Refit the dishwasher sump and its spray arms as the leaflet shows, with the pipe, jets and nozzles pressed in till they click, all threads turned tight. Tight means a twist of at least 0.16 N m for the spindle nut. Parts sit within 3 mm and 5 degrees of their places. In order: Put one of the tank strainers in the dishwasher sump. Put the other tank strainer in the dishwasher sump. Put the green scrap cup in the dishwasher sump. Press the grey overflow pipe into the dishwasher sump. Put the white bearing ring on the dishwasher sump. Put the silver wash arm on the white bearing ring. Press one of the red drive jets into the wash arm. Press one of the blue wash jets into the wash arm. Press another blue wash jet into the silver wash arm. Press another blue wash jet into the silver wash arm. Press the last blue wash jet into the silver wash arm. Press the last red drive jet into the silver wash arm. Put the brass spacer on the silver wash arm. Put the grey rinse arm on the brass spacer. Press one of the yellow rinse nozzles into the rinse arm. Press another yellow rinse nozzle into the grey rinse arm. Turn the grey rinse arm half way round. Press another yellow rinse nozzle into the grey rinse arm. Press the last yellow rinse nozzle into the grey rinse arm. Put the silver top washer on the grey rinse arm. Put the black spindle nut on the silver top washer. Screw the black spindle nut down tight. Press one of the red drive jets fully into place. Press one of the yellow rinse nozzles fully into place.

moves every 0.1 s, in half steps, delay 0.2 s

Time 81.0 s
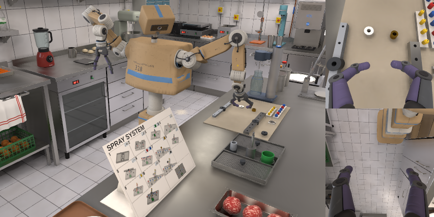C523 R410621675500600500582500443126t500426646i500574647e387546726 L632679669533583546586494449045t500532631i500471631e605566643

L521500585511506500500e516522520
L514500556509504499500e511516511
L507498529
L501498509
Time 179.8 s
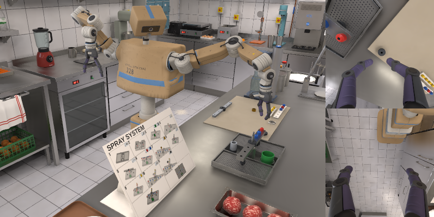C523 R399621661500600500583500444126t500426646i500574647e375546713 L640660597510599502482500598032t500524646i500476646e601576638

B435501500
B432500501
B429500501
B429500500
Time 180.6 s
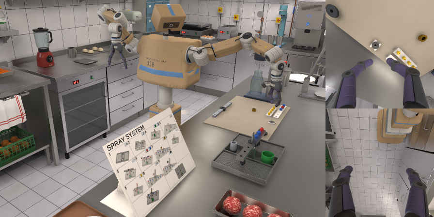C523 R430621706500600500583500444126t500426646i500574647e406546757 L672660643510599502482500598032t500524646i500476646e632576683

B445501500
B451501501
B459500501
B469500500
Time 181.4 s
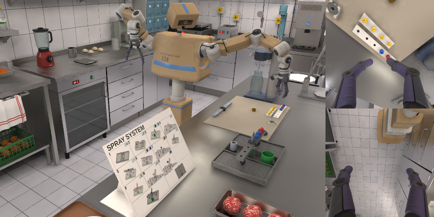C523 R454621740500600500583500444126t500426646i500574647e429546790 L695660677510599502482500598032t500524646i500476646e655576717

hold
hold
hold
L504514506
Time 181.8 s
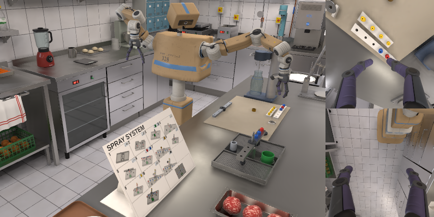C523 R454622740500600500583500444126t500426646i500574647e430546791 L695660677510599502482500598032t500524646i500476646e656576718

L507532505
L510552507
L514566508
L514566508
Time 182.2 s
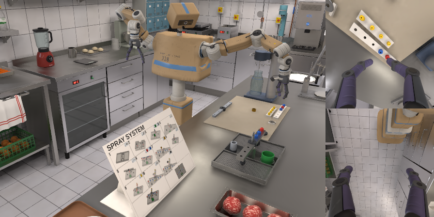C523 R454621740500600500583500444126t500426646i500574647e430546791 L696664678510599502482500598032t500524646i500476646e657578717

L510556507
L504542506
L500530504
L499522502
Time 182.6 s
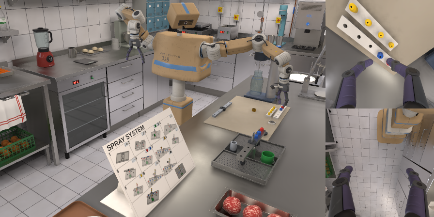C523 R454621740500600500583500444126t500426646i500574647e430546791 L699678679510600502482500598032t500524646i500476646e659586715

L499518502
L499510502
hold
hold
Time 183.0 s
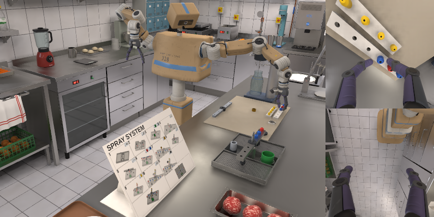C523 R454622740500600500583500444126t500426646i500574647e430546791 L699684679510599502482500598032t500524646i500476646e659589714

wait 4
L500498504
hold
hold
hold
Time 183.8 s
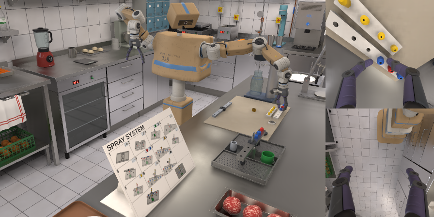C523 R454622740500600500583500444126t500426646i500574647e430546791 L699685679510599502482500598032t500524646i500476646e659589714

L500496504499502502500t500494500i500504501
L499496506
Lt500494500i500505500
Lt500494500i500506500
Lt500494500i500506500
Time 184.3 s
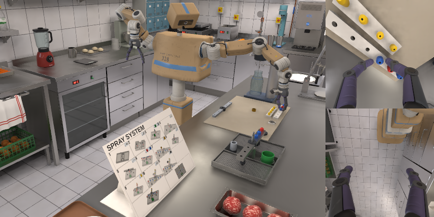C523 R454622740500600500583500444126t500426646i500574647e430546791 L700685679509600502483500599025t500520646i500478647e659589714

Lt500494500i500506500
Lt500498499i500503499
Lt500491496i500514494
Lt500483492i500525488
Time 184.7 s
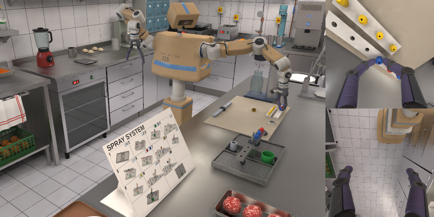C523 R454622740500600500583500444126t500426646i500574647e430546791 L700684679509600502483500599016t500515647i500483647e659589715

Lt500478489i500531483
L500494504
L501488503i500531484
L499482502
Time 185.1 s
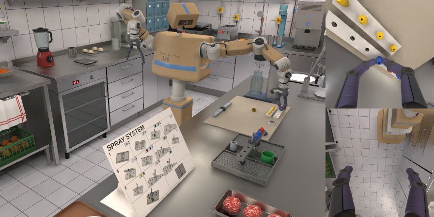C523 R454622740500600500583500444126t500426646i500574647e430546791 L700685679509600502483500599013t500514646i500485646e659589715

L499478502
L497466501498498499500
L494450498497492501500
L487428484493474506500
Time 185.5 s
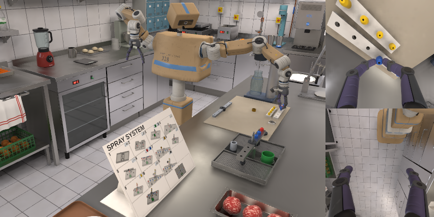C523 R454622740500600500583500444126t500426646i500574647e430546791 L700682679509600502483500599012t500513646i500485646e659588715

L480410470491454511500
L474398460489438515500e480458472
L472396455488432517500e472446464
L472402455490436518500e469452460
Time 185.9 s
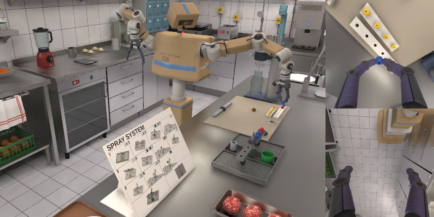C523 R454621740500600500583500444126t500426646i500574647e430546791 L697668676506600499466503594012t500513646i500485646e658582715

L475414461490444518500e470460459
L480436470494456515500e476476465
L488456482495470511500
L494478493498484506500
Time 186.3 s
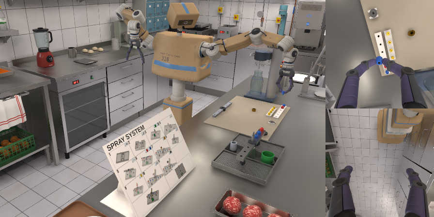C523 R454622740500600500583500444126t500426646i500574647e430546791 L692648666497600492427503569012t500513646i500485646e652572708

hold
hold
L498496504
hold
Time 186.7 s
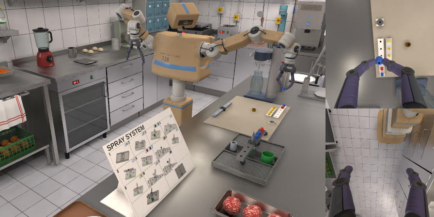C523 R454621740500600500583500444126t500426646i500574647e430546791 L690643663493599490418500558012t500513646i500485646e650570705

hold
B502500500
B505500500
B509500500
L497498501 B514500500
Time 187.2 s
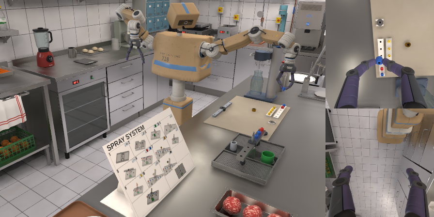C523 R454621740500600500583500444126t500426646i500574647e430546791 L690643663493599490418500558012t500513646i500485646e649570704

B518500500
B521500500
B526500500
B530500500
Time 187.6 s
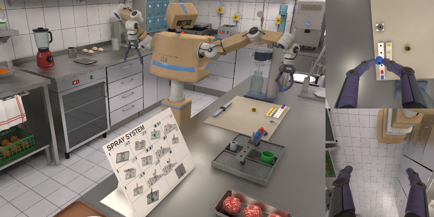C523 R450621734500600500583500444126t500426646i500574647e427546787 L686643657493599490418500558012t500513646i500485646e646570700

B533501500
B536501500
B539500499
B542500499
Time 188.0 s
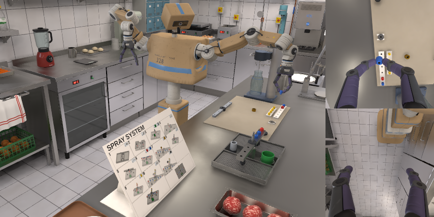C523 R443621724500600500583500444126t500426646i500574647e420546776 L679643647493599490418501558012t500513646i500485646e640570690

B545500500
B547500500
B549500500
B552501500
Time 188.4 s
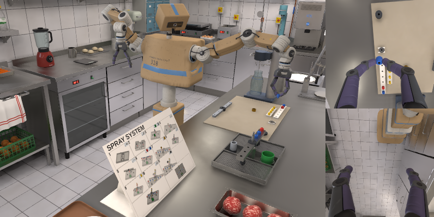C523 R433622709500600500583500444126t500426646i500574647e410546762 L669643631493599490418501558012t500513646i500485646e630570675

B553501500
B554500499
B554500499
B557501500
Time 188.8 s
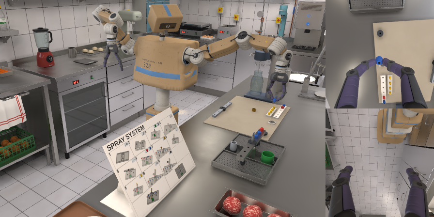C523 R421622690500600500583500444126t500426646i500574647e399546744 L657643613493599490418500558012t500513646i500485646e618570657

B555501500
B555500499
B556500499
B555500500
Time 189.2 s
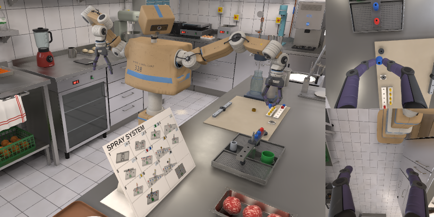C523 R408622671500600500583500444126t500426646i500574647e386546725 L644643593493599490419500558012t500513646i500485646e605570638

B554501500
B552501500
B551500500
B549500500
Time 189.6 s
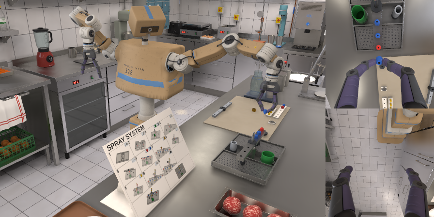C523 R395622652500600500583500444126t500426646i500574647e373546706 L630643574493599490419501558012t500513646i500485646e592570618

B548500499
B544500499
B542500500
B540501500
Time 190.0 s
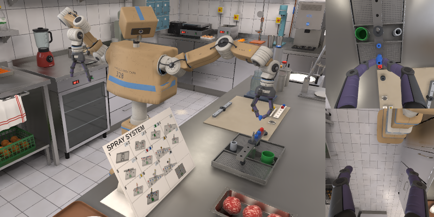C523 R383622635500600500583500444126t500426646i500574647e361546689 L619643557493599490419500558012t500513646i500485646e580570601

B537501500
B533500500
B530500500
B526500500
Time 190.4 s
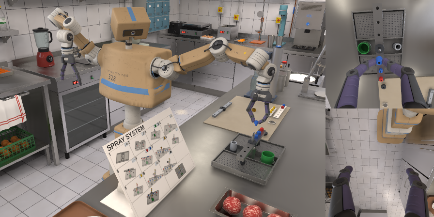C523 R374622621500600500583500444126t500426646i500574647e352546675 L610643543493599490419500558012t500513646i500485646e571570587

B523500500
B518500500
B514500500
B510500499
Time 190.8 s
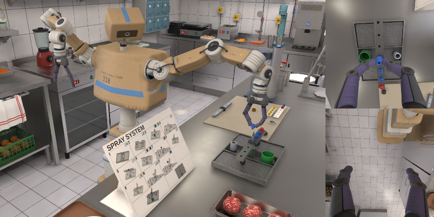C523 R368621613500600500583500444126t500426646i500574647e345546665 L604643534493599490419501558012t500513646i500485646e564570577

B506500500
hold
hold
hold
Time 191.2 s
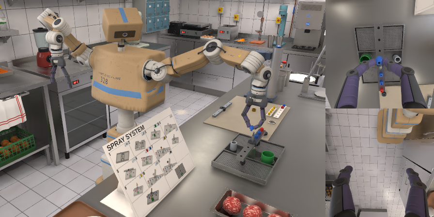C523 R366621610500600500583500444126t500426646i500574647e342546662 L602643531493599490419500558012t500513646i500485646e562570574

hold
hold
L496516500
L496538500e512514512
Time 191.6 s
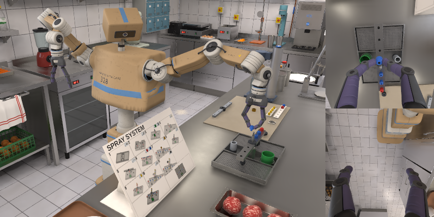C523 R366621610500600500583500444126t500426646i500574647e342546661 L602643531493599490419500558012t500513646i500485646e562570573

L494560499
L493570497501500498500
L493564497
L494542498
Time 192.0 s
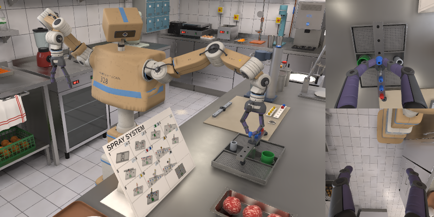C523 R366621610500600500583500444126t500426646i500574647e342545661 L601653531493599490419500558012t500513646i500485646e564573575

L496518500
hold
hold
hold
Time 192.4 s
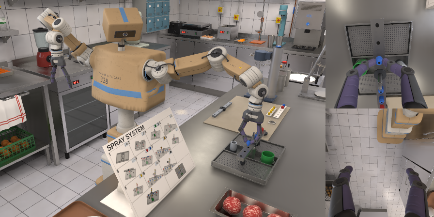C523 R366622610500600500583500444126t500426646i500574647e342546661 L600661530494599490419500558012t500513646i500485646e567579576

hold
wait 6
L500504504498498499500t500474486i500536479
L502512505498496499500t500473485i500538477
L502514505
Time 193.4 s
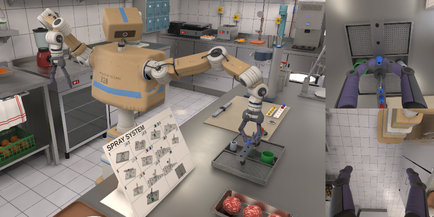C523 R366622610500600500583500444126t500426646i500574647e342546661 L600661530494599490419501558012t500513646i500485646e567578577

L500510504
L499506502
L499506502
L498504504
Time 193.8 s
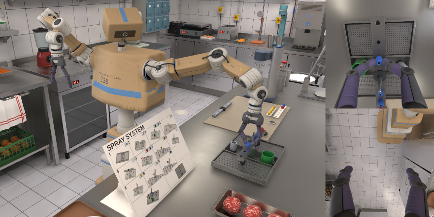C523 R366621610500600500583500444126t500426646i500574647e342546661 L601664530494599490418501557012t500513646i500485646e568580578

L499502506
L501500507
L501500507
L503500508
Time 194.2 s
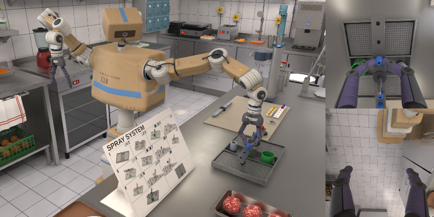C523 R366622610500600500583500444126t500426646i500574647e342546661 L601665530494599489418501557012t500513645i500484646e568581578

L503500508503500499500
L499498502513500490500
L495498496522500483500
L492498494528500479500
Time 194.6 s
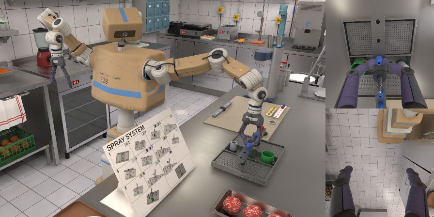C523 R366622610500600500583500444126t500426646i500574647e342546661 L601665531494599490418501557012t500513645i500484646e568581578

L492500494531500478500
L493500495531500478500e459506417
L493502497530500480500e455510422
L494504499518500488500e469508450
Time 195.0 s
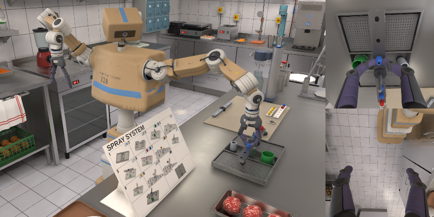C523 R366622610500600500583500444126t500426646i500574647e342545661 L601665530508599508418502557012t500513645i500484646e563580566

L498504506
L499502506
hold
hold
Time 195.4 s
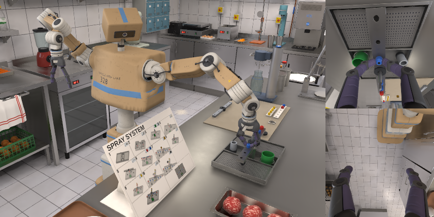C523 R366622610500600500583500444126t500426646i500574647e342546661 L600665529517596522418501558012t500512645i500484646e557581556

hold
L499500506495500502500
L501502507491500507500
L501504507
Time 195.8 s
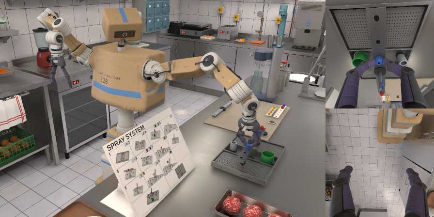C523 R366621610500600500583500444126t500426646i500574647e343546661 L600665529517596521418501558012t500512645i500484646e557581556

L499508506497500503500
L498512504
L500512504
L499514506
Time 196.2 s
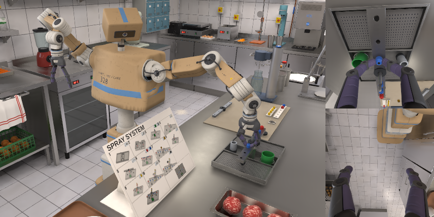C523 R366621610500600500583500444126t500426646i500574647e343546661 L600666529514598517418502557012t500512645i500484646e559580560

L499516506
L500514504
hold
hold
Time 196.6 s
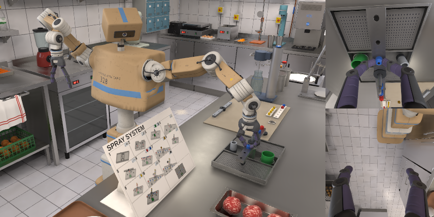C523 R366622610500600500583500444126t500426646i500574647e343546661 L600667529514598516418502557011t500512645i500484646e560581560

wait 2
L498502506500500500500
L498496506498500499500
L499494506491500505500
L501492509485500509500
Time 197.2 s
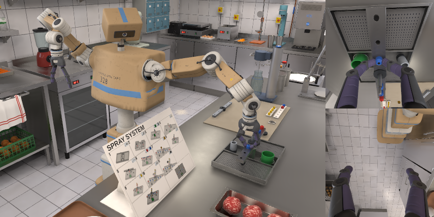C523 R366622610500600500583500444126t500426646i500574647e343546661 L600667529514598516418502557012t500512645i500484646e560581560

hold
L497496507497500503500
hold
hold
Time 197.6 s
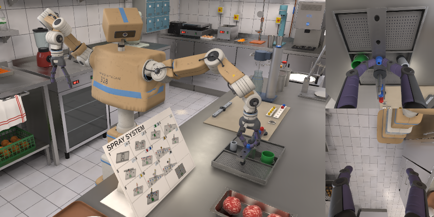C523 R366621610500600500583500444126t500426646i500574647e342546661 L600666530510599509418503557012t500512645i500484646e562579566

hold
hold
hold
Lt500482491i500529486
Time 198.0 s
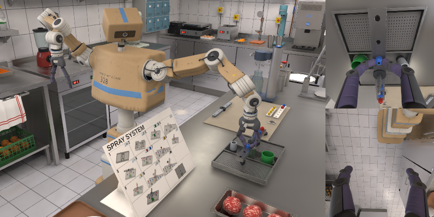C523 R366622610500600500583500444126t500426646i500574647e342546661 L600666530510599509418503557012t500512645i500484646e562579566

Lt500494498i500509497
Lt500501500i500499500
Lt500503500i500497500
Lt500506500i500496500
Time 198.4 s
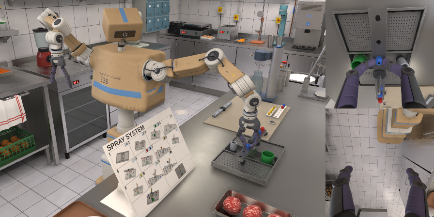C523 R366621610500600500583500444126t500426646i500574647e342546661 L600666530510599509418503557013t500513645i500484646e562579566

Lt500510500i500493500
Li500493500
Lt500505500
Li500499500
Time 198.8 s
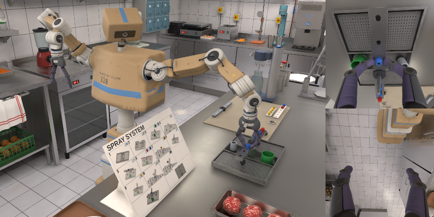C523 R366621610500600500583500444126t500426646i500574647e342546661 L600666530510599509418503557023t500519646i500480646e562579566

Li500501500
Li500502500
hold
L501492503
L499474502
L499450506
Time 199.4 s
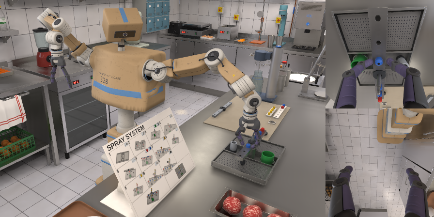C523 R366621610500600500583500444126t500426646i500574647e342546661 L600666530510599509418503557031t500524646i500476647e562579566

L506422518
L518406534499500502500
L539422567498500504500
L556456593498500506500
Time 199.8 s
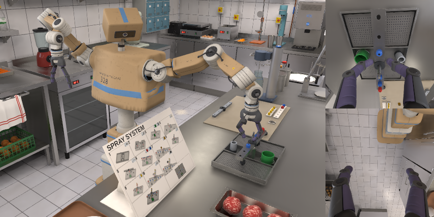C523 R366622610500600500583500444126t500426646i500574647e342546661 L601655532510599509418503557031t500524646i500477647e561574567

L560496598
L548524581501500503500
L528536551501500503500
L512534523
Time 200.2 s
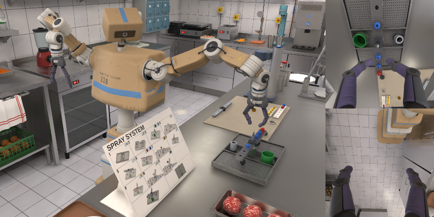C523 R366621610500600500583500444126t500426646i500574647e342546661 L612648549507599507418501557031t500524646i500477647e562569576

L501518507
hold
hold
hold
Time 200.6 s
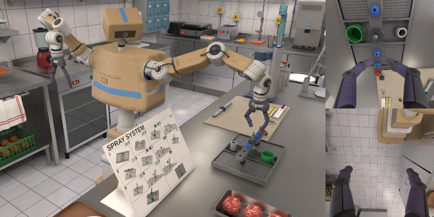C523 R366622610500600500583500444126t500426646i500574647e342546661 L615655553505600508418500557031t500524646i500477647e565573579

hold
B496500500
B490500500
B483500500
B477500500
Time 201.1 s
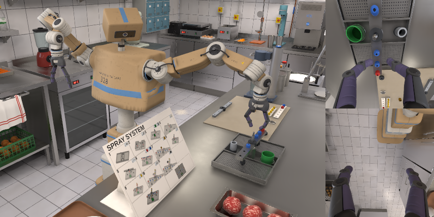C523 R366622610500600500583500444126t500426646i500574647e343546662 L615654553506600508418500557031t500524646i500477647e566573580

B470500500
B463500500
B457500500
B451500500
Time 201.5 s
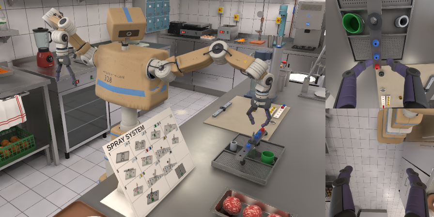C523 R372621618500600500583500444126t500426646i500574647e348546670 L620654562506600508418500557031t500524646i500477647e571573588

B446499500
B441499500
B437500500
B434500500
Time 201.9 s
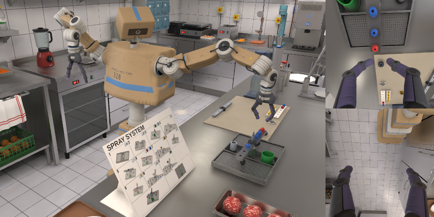C523 R383622635500600500583500444126t500426646i500574647e359546686 L632654578506600508418500557031t500524646i500477647e582573604

B430500500
B428500500
B425499500
B424499501
